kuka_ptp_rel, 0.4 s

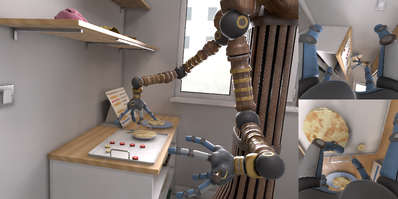R joints 47 56 -102 96 55 -85 107, 618 -172 84, -1 -2 -100, 62 -78 0, 41, tips 0 -30 163, 146 0 157, 0 31 163, -146 0 157. L joints 25 -14 64 96 88 -107 131, 239 560 143, 92 -31 -25, 39 62 68, 195, tips 0 110 179, 110 0 179, 0 -110 179, -110 0 179. Torso joints 518. Base. Camera 213 1417 512, 20 -97 -16, -98 -21 5

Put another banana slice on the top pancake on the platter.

R: PTP_REL {A1 -12.92, A2 -0.52, A3 3.87, A4 -6.05, A5 0.48, A6 0.41, A7 0.64}
R: GRIP(41.3)
L: PTP_REL {A1 -0.05, A2 0.03, A3 0.04, A4 -0.35, A5 -0.10, A6 0.02, A7 -0.34}
SET_torso({t1 2.4})
